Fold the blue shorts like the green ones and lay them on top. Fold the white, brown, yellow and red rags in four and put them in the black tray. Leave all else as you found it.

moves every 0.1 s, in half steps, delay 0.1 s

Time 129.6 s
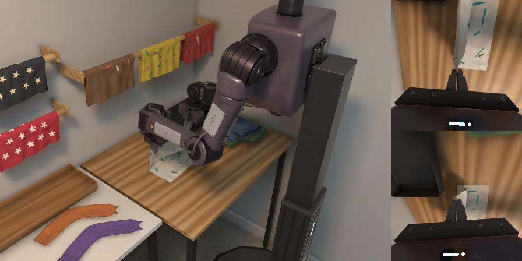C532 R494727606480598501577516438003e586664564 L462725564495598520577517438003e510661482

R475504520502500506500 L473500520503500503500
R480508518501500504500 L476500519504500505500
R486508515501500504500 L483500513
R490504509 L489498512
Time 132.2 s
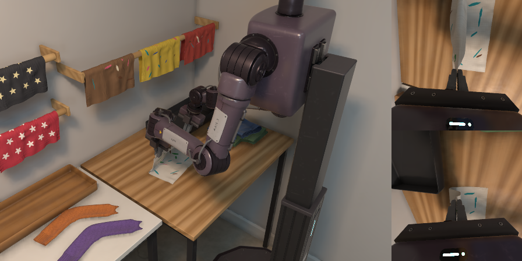C532 R495731603474597504581524446003e590665562 L467726558488596524581523446003e515663471

R524520483503500503500 L529522479505500503500
R522524483503500503500 L527526480505502503500
R520524484505500503500 L525528480503502503500
R519526486506502505500 L524532483504500505500
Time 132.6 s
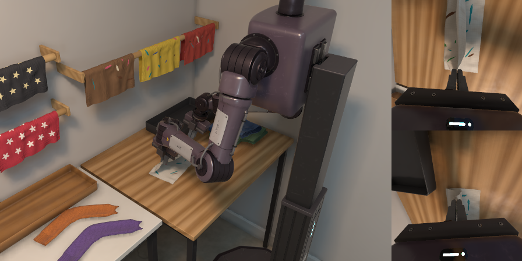C532 R500736599472596507580527447003e597665561 L473732553486595527580527446003e516661460

R518526489506502505500 L521534486506500505500
R516526489505500503500 L518534489505500503500
R514526492503500503500 L516536489505500503500
R512524492504500505500 L512534492504502505500
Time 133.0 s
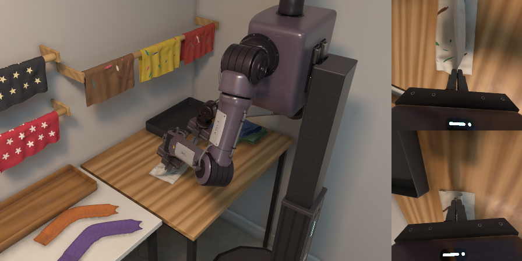C532 R503742596470595511579531447003e601665560 L477739550484594531579531447003e516659454

R509520495 L509530495503500503500
R508516498503500503500 L507522496503500503500
R506512498 L506516498
L504508499
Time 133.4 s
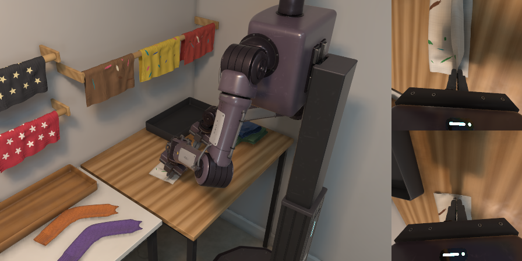C532 R505746595467594513578534448003e603664558 L479746549481593533578534447003e515659452

hold
hold
hold
R498492501 L499492502
R493486504499500498500 L493484506499498498500
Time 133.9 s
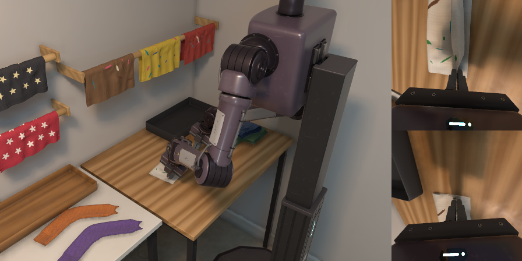C532 R505747595467594513578534448003e603664558 L479746549481593533578534447003e515659452

R488480508497498497500 L486476510497498497500
R486476510497498497500 L485472513497498497500
R484472511497498497500 L481470514497498497500
R484474511495498497500 L481470514495498497500
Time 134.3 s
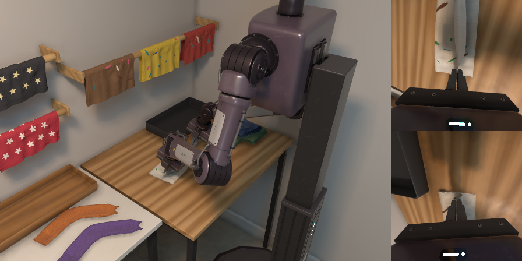C532 R502742597469595511579532448003e600665559 L476741551483594531579532448003e515659454

R482476511495498497500 L481472514495498497500
R481478512497498497500 L481474514497498497500
R481480514496498495500 L479474512496498495500
R481480514494498495500 L479474514494498495500
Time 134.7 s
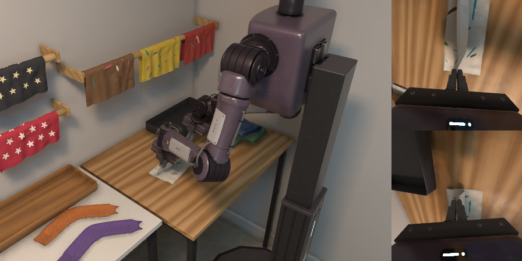C532 R497737600472596507581528448003e595665561 L471735554485595528581528448003e514661460

R481482512495498497500 L479476514495498497500
R479484512498498499500 L479478514495498497500
R476484517498498499500 L474476518
R472484519498500499500 L470474519498498499500
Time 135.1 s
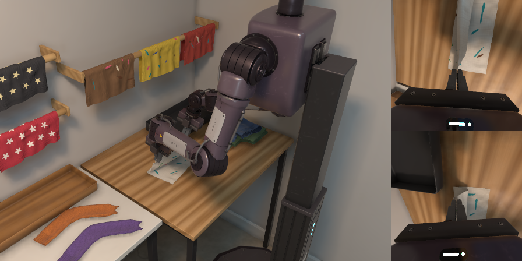C532 R492734603474597504582524449003e589664563 L465730557487596524582524448003e513662467

R468486520498500499500 L466476520
R469488522 L467476522
R472490519498500499500 L470480519498500499500
R479490514 L477484515
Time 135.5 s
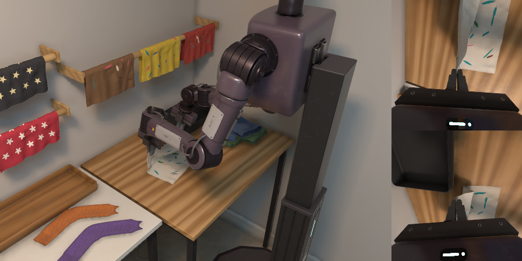C532 R485731608475597502583522448003e581663567 L458725562488597523583523449003e510662475

R488494508501500502500 L488488508
R498498501503500503500 L500496500
R511502495507500508500 L514504492501500502500
R522506489508500512500e539510491 L525512484501500504500
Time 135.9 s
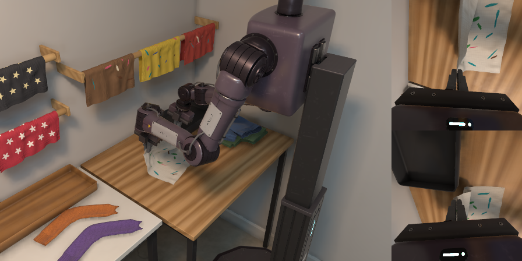C532 R482730609474596503582524448003e577662568 L455724564488597522583522449003e508661480

R527512484510500514500e547510488 L532518480502500506500
R527514484510500514500 L533522478504500505500e515504460
R525514486510500512500 L532522480504500505500
R522514489507500510500 L528522481504500505500
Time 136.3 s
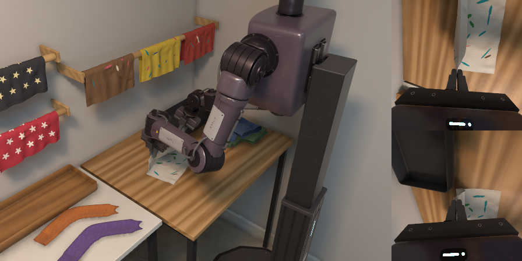C532 R488733606465593510579535450003e588664565 L462729559485596524582526449003e511662471

R520516490507500510500 L525522484504500505500
R518518489507500510500 L525524484503500503500
R518518489507502510500 L523524487506500505500
R518516491507502510500 L525526486506500505500
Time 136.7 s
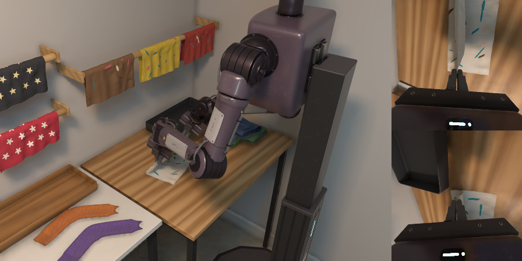C532 R492737603458589515576544452003e595665562 L467734556482595527581530450003e512661463

R520516490509500510500 L523524485504500505500
R520518490509500510500 L523524487504502505500
R518518491507500510500 L523524487506502505500
R518518489507500510500 L523524487504500505500
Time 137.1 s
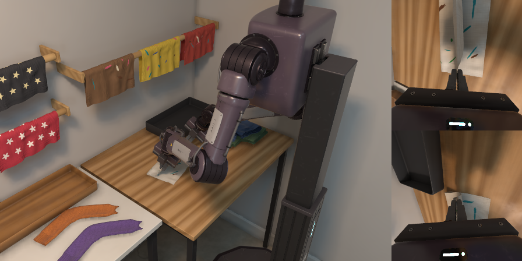C532 R496741601451585521572552455003e602665559 L472740553479593530580534450003e512660457

R519520488507502510500 L525524486504500507500
R519518488507502510500 L525522484504500507500
R520516490507500510500 L521520486504500507500
R516514491507500508500 L520516490504500505500
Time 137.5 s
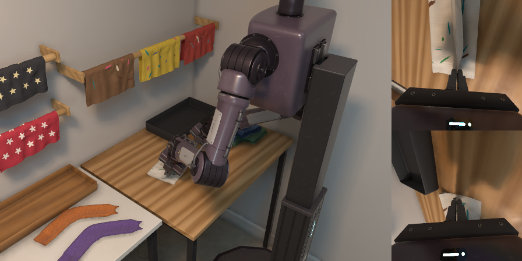C532 R499745599445580526568560458003e606664557 L477745550474591533578540451003e512658452

R512512492504500505500 L514512492
R509508495503500503500 L509508495501500504500
hold
L504500499
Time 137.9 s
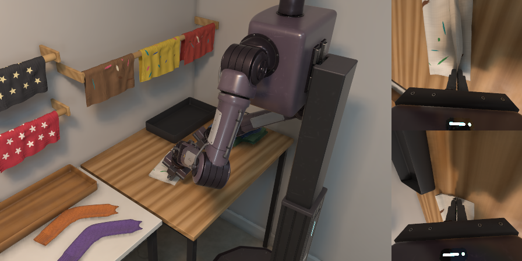C532 R502748597442577528565564460003e609664556 L480748548472590534577542452003e513658451

hold
hold
R504500499493498492500 L502500499496496493500
R506500498486496479500 L504500499492494486500
R506498498484496473500 L504500499492496486500
